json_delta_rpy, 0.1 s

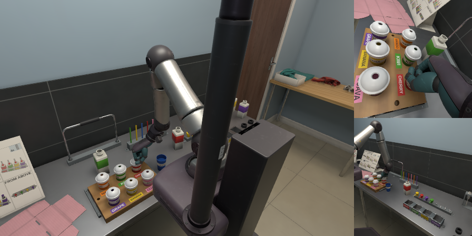R 427 48 90, -17 11 -98, 50 87 1, 0, tips 35 65 102, 21 42 64, 5 40 64, -10 38 59, -22 37 55. Base. Camera -253 426 828, 64 -57 -52, -64 -77 5

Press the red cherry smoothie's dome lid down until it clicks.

{"arm": {"position": {"x": -0.1, "y": -0.1, "z": 9.9}, "rotation": {"roll": -0.9, "pitch": -2.0, "yaw": 0.0}}}
